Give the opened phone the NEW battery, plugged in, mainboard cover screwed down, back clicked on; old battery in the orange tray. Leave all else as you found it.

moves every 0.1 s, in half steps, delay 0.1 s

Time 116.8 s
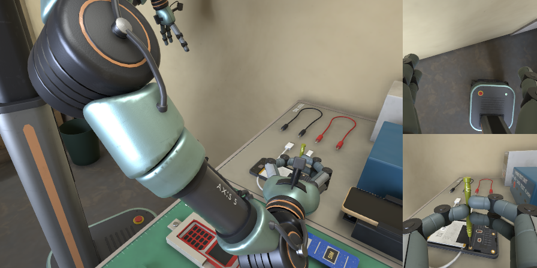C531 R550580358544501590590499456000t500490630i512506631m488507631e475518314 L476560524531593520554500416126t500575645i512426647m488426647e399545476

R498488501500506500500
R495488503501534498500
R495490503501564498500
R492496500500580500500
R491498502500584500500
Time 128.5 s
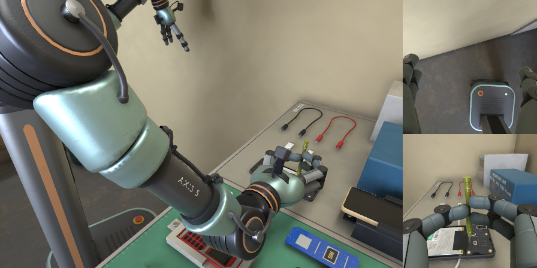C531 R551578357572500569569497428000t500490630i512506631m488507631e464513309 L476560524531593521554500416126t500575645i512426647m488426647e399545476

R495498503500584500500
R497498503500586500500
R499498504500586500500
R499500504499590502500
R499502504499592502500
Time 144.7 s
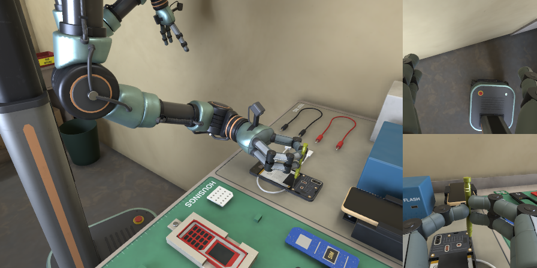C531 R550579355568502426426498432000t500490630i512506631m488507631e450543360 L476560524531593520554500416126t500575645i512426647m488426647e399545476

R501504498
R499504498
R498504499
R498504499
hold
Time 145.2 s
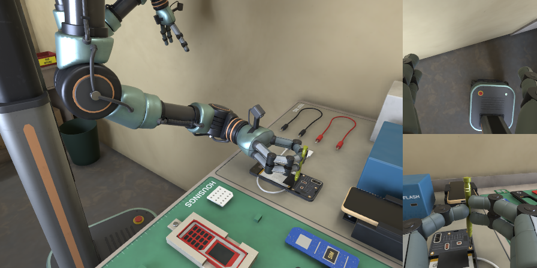C531 R550580356568501427427498432000t500490630i512506631m488507631e450543361 L476560524531593520554500416126t500575645i512426647m488426647e399545476

hold
hold
R496502499500482500500
R496502499500464500500
R495502496500456500500
R495502495502454501500
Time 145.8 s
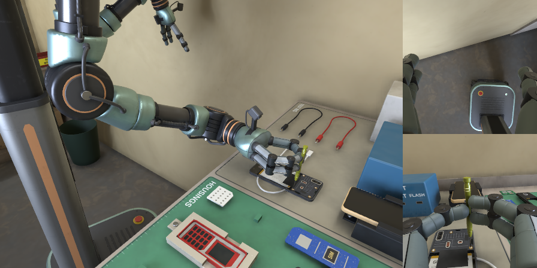C531 R550580356576501435435498424000t500490630i512506631m488507631e447542357 L476560524531593520554500416126t500575645i512426647m488426647e399545476

R497502497502454501500
R497502497500454500500
R497502497500454500500
R497502497500454500500
R499502498499452502500
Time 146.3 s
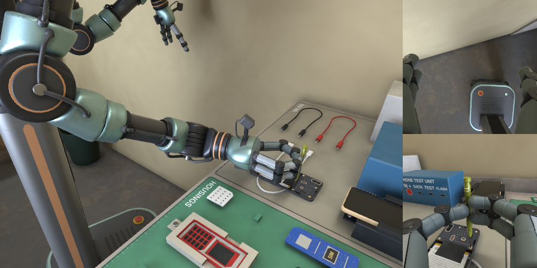C531 R550580356595501469469499405000t500490630i512506631m488507631e440534339 L476560524531593520554500416126t500575645i512426647m488426647e399545476

R499502496499454502500
R499502496500454500500
R497502497500454500500
R499502498499454502500
R499502498499454502500
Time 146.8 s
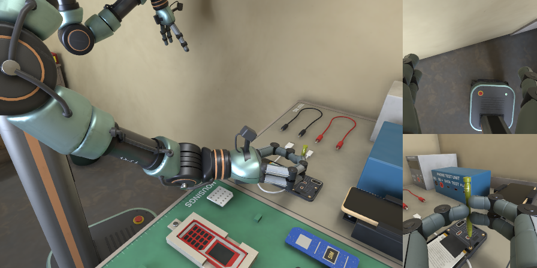C531 R550580356600501510510498400000t500490630i512506631m488507631e444524322 L476560524531593520554500416126t500575645i512426647m488426647e399545476

R499502496500454500500
R499502498500458500500
R501498498499472502500
R500494500
R498490499
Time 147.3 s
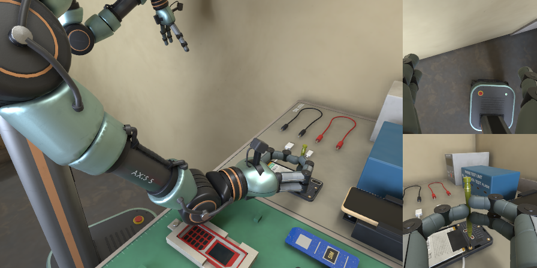C531 R551580357590501544544499410000t500490630i512506631m488507631e454516312 L476560524531593520554500416126t500575645i512426647m488426647e399545476

R498488501501504498500
R498488501501528498500
R497492503501556498500
R495496505500576500500
R496496505500584500500
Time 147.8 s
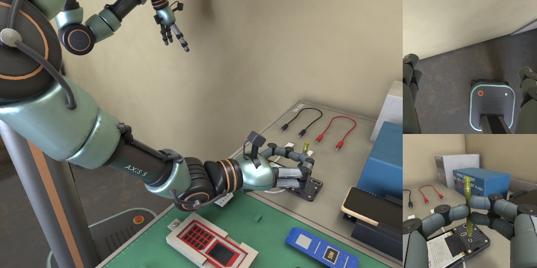C531 R551578356596501526526499404000t500490630i512506631m488507631e449518315 L476560524531593521554500416126t500575645i512426647m488426647e399545476

R498498506498590501500
R499500504498592501500
R499502504499586502500
R499502504499576502500
R499502502499556502500
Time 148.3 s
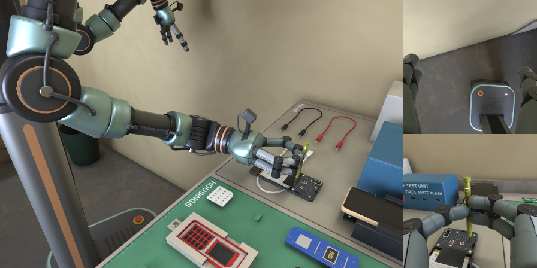C531 R550578355587501451451499413000t500490630i512506631m488507631e442538347 L476560524531593520554500416126t500575645i512426647m488426647e399545476

R499502502500540500500
R498500499500520500500
hold
R497498497
hold
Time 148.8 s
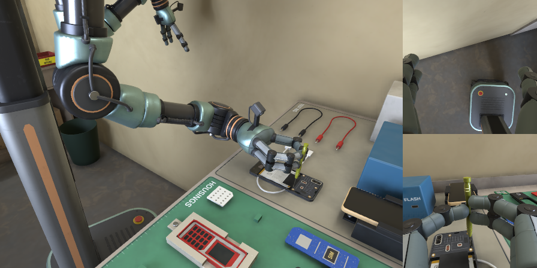C531 R550579356568501427427498432000t500490630i512506631m488507631e450543360 L476560524531593520554500416126t500575645i512426647m488426647e399545476

hold
hold
R512496487501482498500
R525494478501462498500
R529496471500452500500
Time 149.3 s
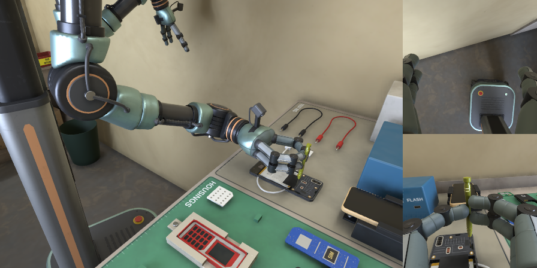C531 R552579354574501432432498426000t500490630i512506631m488507631e449542358 L476560524531593520554500416126t500575645i512426647m488426647e399545476

R528498473502454501500
R518500480502470501500
R507502491500488500500
R500502500
hold
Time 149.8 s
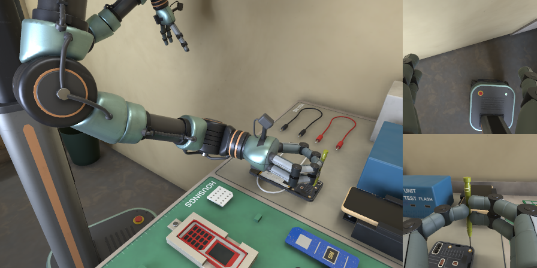C531 R557579350589502454454499411000t500490630i512506631m488507631e447537341 L476560524531593521554500416126t500575645i512426647m488426647e399545476

R498498501500500500500
hold
hold
R499500498
R498502499
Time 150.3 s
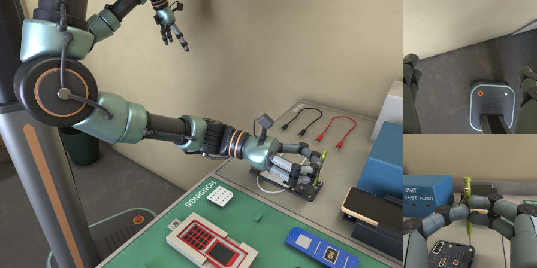C531 R557579350589502454454499411000t500490630i512506631m488507631e447537341 L476560524531593520554500416126t500575645i512426647m488426647e399545476

R498504499
R498504499
R498506499
R498506499
hold
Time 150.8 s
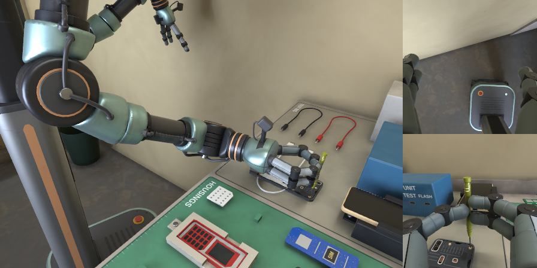C531 R557580350589501454454499411000t500490630i512506631m488507631e448537342 L476560524531593520554500416126t500575645i512426647m488426647e399545476

hold
hold
R499504498499482502500
R499504498499462502500
R497504497500452500500
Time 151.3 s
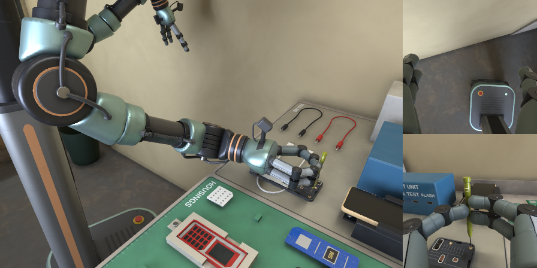C531 R557580350592501462462498408000t500490630i512506631m488507631e448536340 L476560524531593520554500416126t500575645i512426647m488426647e399545476

R497504495502454501500
R497504495502452501500
R497504497499452502500
R499504498499452502500
R499506496499454502500
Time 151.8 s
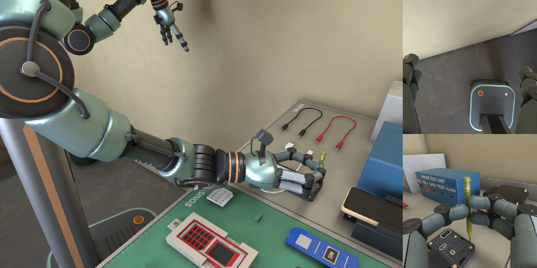C531 R557580351600501502502498400000t500490630i512506631m488507631e449525323 L476560524531593520554500416126t500575645i512426647m488426647e399545476

R499504496500452500500
R499504496500454500500
R499504498499452502500
R499504498499454502500
R499504496499452502500
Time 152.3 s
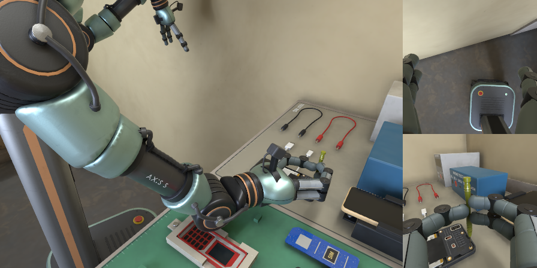C531 R557580351590501543543498410000t500490630i512506631m488507631e458517312 L476560524531593520554500416126t500575645i512426647m488426647e399545476

R499504496500452500500
R499504498500452500500
R501504498499452502500
R501504498498454501500
R501502498498456501500
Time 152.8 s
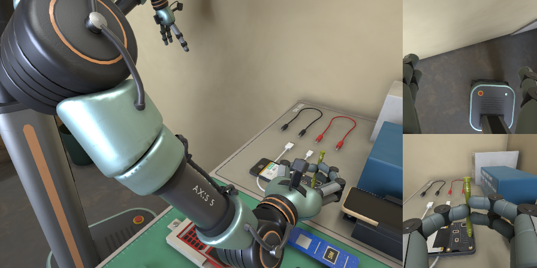C531 R557580352566501575575499434000t500490630i512506631m488507631e470516312 L476560524531593520554500416126t500575645i512426647m488426647e399545476

R500500500498470501500
R500494500499488502500
R498490499
R498486499501504498500
R496488501501528498500
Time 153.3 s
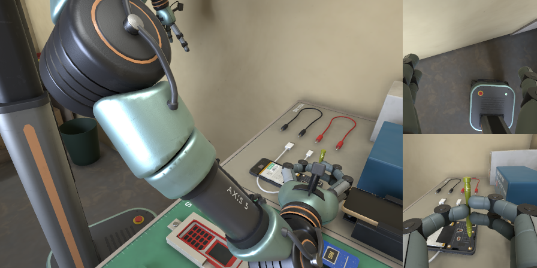C531 R557580352552502585585499448000t500490630i512506631m488507631e477518314 L476560524531593520554500416126t500575645i512426647m488426647e399545476

R495490503501556498500
R491494502500572500500
R491498502500576500500
R493500502500576500500
R497498503500578500500
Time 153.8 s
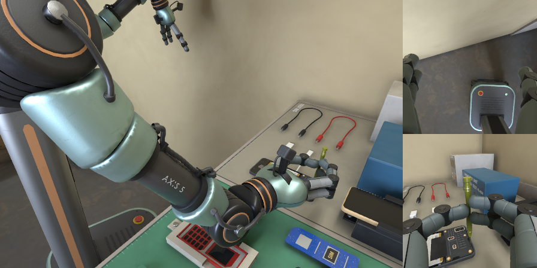C531 R557578351588501548548498412000t500490630i512506631m488507631e463513309 L476560524531593521554500416126t500575645i512426647m488426647e399545476

R497498503500578500500
R497498503500580500500
R498500501500586500500
R499500502499590502500
R499502504499588502500
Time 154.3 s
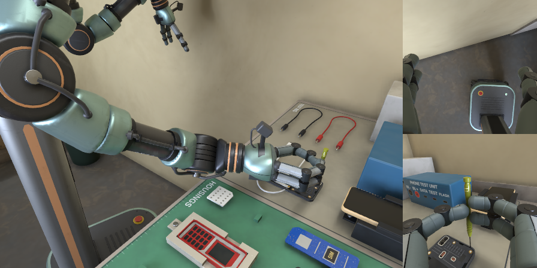C531 R557578350597501477477499403000t500490630i512506631m488507631e447528326 L476560524531593521554500416126t500575645i512426647m488426647e399545476

R499502504499570502500
R499502502499548502500
R498502499498522501500
hold
R497498497500500500500
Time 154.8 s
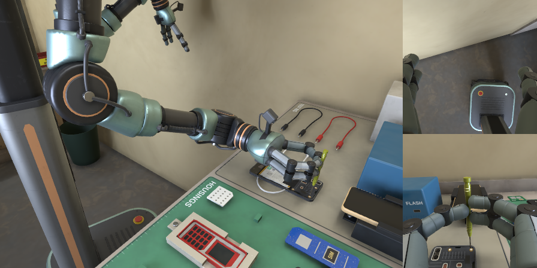C531 R557579350577502437437498423000t500490630i512506631m488507631e452541350 L476560524531593520554500416126t500575645i512426647m488426647e399545476

hold
hold
R500502500
R500504500
R498504499
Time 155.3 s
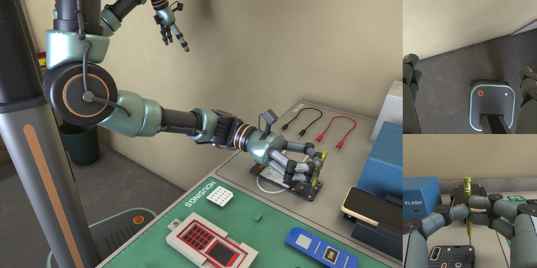C531 R557579350578502437437498422000t500490630i512506631m488507631e452541350 L476560524531593520554500416126t500575645i512426647m488426647e399545476

R498502499
R498504499
R498504499
R498502499
hold
hold
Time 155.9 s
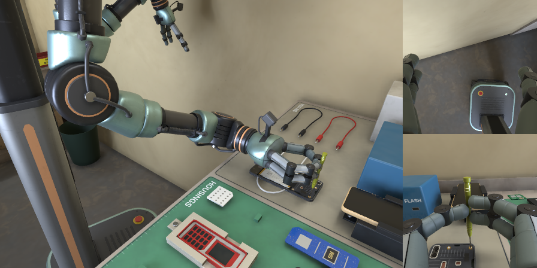C531 R557580350578502437437498422000t500490630i512506631m488507631e452541351 L476560524531593520554500416126t500575645i512426647m488426647e399545476

R496502499500482500500
R496502499500464500500
R495502496500454500500
R497502495502454501500
R497504495502454501500
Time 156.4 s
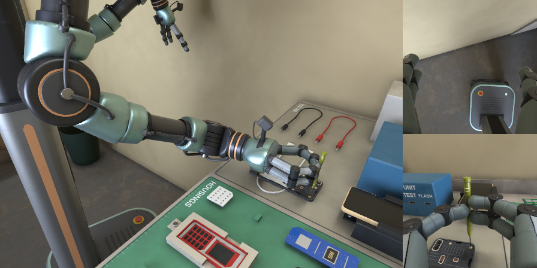C531 R557580350590502457457498410000t500490630i512506631m488507631e448537342 L476560524531593520554500416126t500575645i512426647m488426647e399545476

R497504497499454502500
R497504497499454502500
R499504496500454500500
R499504496500454500500
R499504496499454502500
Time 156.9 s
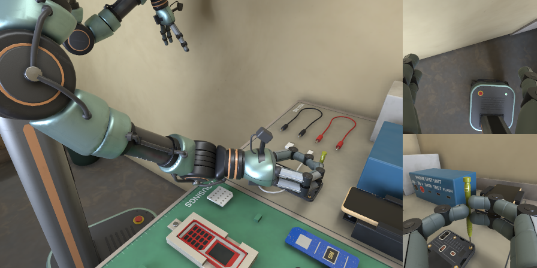C531 R557580351600501496496498400000t500490630i512506631m488507631e448527325 L476560524531593520554500416126t500575645i512426647m488426647e399545476

R499504496499452502500
R499504498499454502500
R499502498500454500500
R499502496500454500500
R499502496500452500500
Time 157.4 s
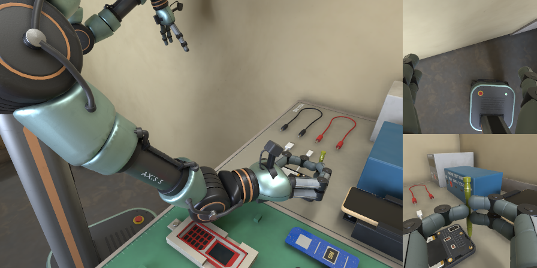C531 R557580351593501536536498407000t500490630i512506631m488507631e456518313 L476560524531593520554500416126t500575645i512426647m488426647e399545476

R501502498499454502500
R501502498499454502500
R501502498499456502500
R501498498500472500500
R500494500498488499500
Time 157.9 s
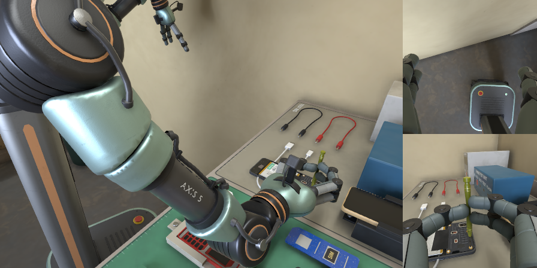C531 R557580352573502569569499427000t500490630i512506631m488507631e467515311 L476560524531593520554500416126t500575645i512426647m488426647e399545476

R498490499
R498486501500504500500
R498488501501530498500
R497492503501558498500
R493496502500574500500
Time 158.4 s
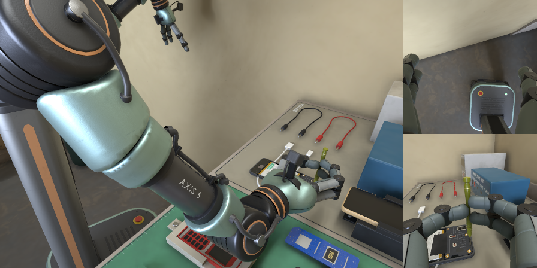C531 R558579351580501560560498420000t500490630i512506631m488507631e466513309 L476560524531593521554500416126t500575645i512426647m488426647e399545476

R493496504499578502500
R495498503500578500500
R497498503500580500500
R499500504500590500500
R499500504499596502500
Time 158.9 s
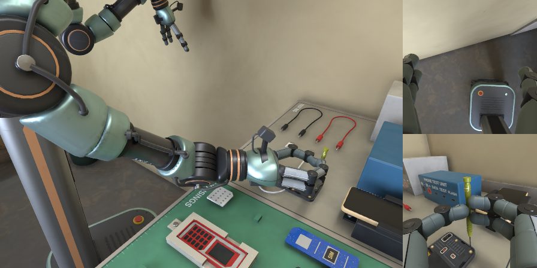C531 R557578350600501494494499400000t500490630i512506631m488507631e449523320 L476560524531593521554500416126t500575645i512426647m488426647e399545476

R499500504499598502500
R499502504499596502500
R499502504499576502500
R499502502499554502500
R499502498498530499500
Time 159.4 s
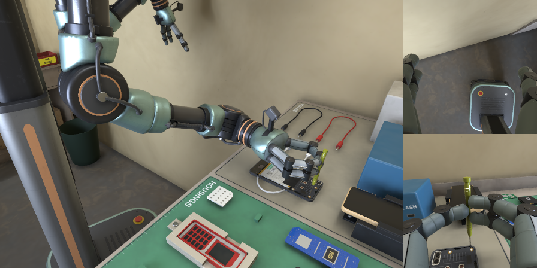C531 R557579350567502425425499433000t500490630i512506631m488507631e455542355 L476560524531593520554500416126t500575645i512426647m488426647e399545476

hold
R497496497500502500500
hold
R500498500
hold
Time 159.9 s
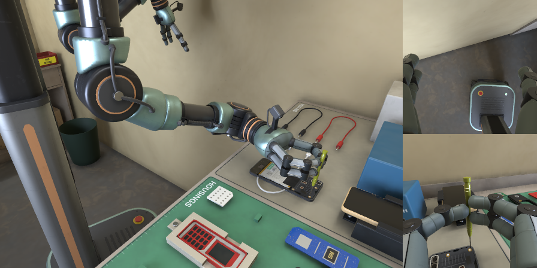C531 R556579350560502420420498440000t500490630i512506631m488507631e460544359 L476560524531593520554500416126t500575645i512426647m488426647e399545476

R500500500
R498502499
R496504499
R498504499
R498504499
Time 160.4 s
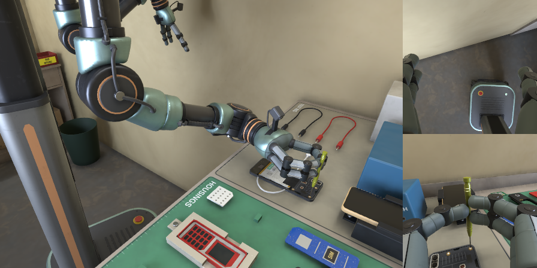C531 R556580350560502420420498440000t500490630i512506631m488507631e460544360 L476560524531593520554500416126t500575645i512426647m488426647e399545476

R498504499
hold
R498502499
hold
hold
R498502499502482501500
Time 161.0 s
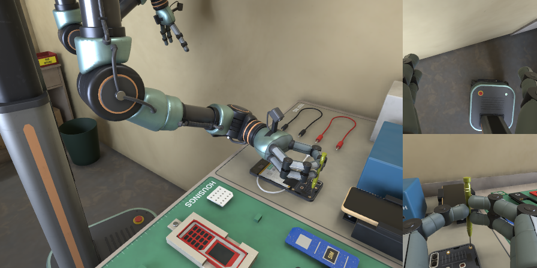C531 R557580350560502420420498440000t500490630i512506631m488507631e461544360 L476560524531593520554500416126t500575645i512426647m488426647e399545476

R496502499502464501500
R495502496500454500500
R495502496500454500500
R497502497500454500500
R497502497500454500500
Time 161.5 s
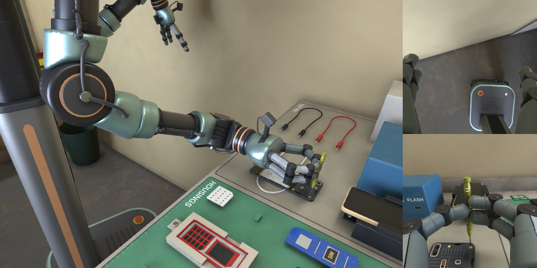C531 R557580350582502443443498418000t500490630i512506631m488507632e451540349 L476560524531593520554500416126t500575645i512426647m488426647e399545476

R497502495500452500500
R497502495501452502500
R499502496501454502500
R499502498500454500500
R497504497500454500500
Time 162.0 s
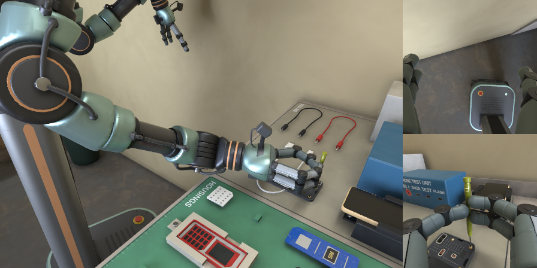C531 R557580351598502480480499402000t500490630i512506631m488507631e447531331 L476560524531593520554500416126t500575645i512426647m488426647e399545476

R497502497499454502500
R499502496499454502500
R499504496500452500500
R499504498500454500500
R499502498499454502500
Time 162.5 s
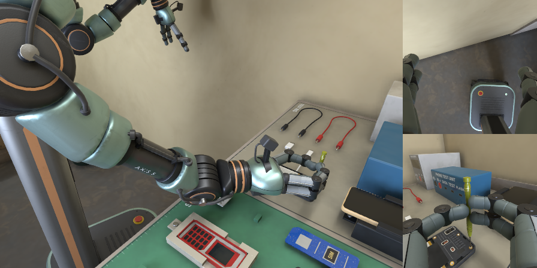C531 R557580351598502521521499402000t500490630i512506631m488507631e452521317 L476560524531593520554500416126t500575645i512426647m488426647e399545476

R499502496499454502500
R501502496500452500500
R501502498500454500500
R499502498499454502500
R499502498499454502500
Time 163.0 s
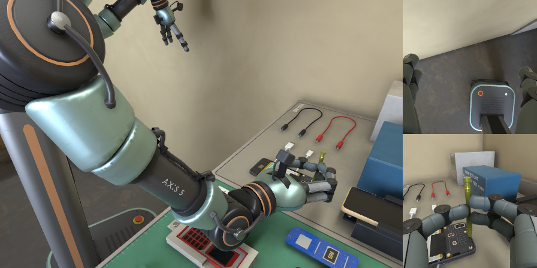C531 R557580352582502557557499418000t500490630i512506631m488507631e462515311 L476560524531593520554500416126t500575645i512426647m488426647e399545476

R501502498500454500500
R501502498498452499500
R501502498498456501500
R500498500499472502500
R500494500499488502500
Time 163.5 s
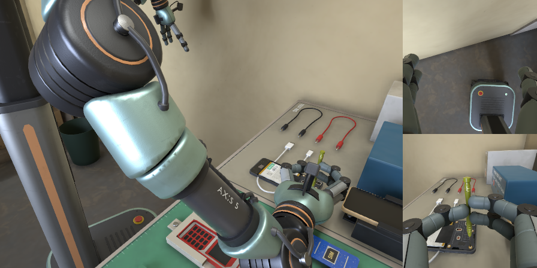C531 R557580352554502584584499446000t500490630i512506631m488507631e475518314 L476560524531593520554500416126t500575645i512426647m488426647e399545476

R498490499
R498486499501504498500
R498488501501530498500
R497490503501556498500
R491494502500572500500
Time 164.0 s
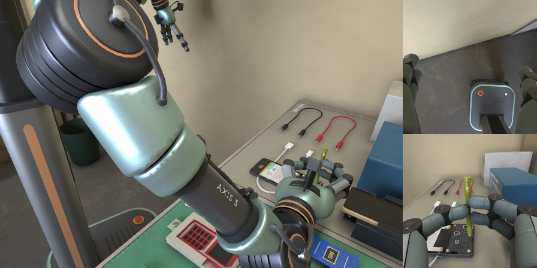C531 R558579352563502578578499437000t500490630i512506631m488507631e474515312 L476560524531593521554500416126t500575645i512426647m488426647e399545476

R491496502500576500500
R493500502500574500500
R495500503500576500500
R497498503500580500500
R497498503500582500500
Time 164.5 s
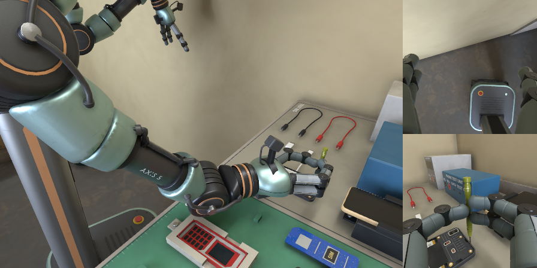C531 R557578351598502522522499402000t500490630i512506631m488507631e456516312 L476560524531593521554500416126t500575645i512426647m488426647e399545476

R498498501498584501500
R499500502499590502500
R501502504499590502500
R499504504499572502500
R499504504499548502500
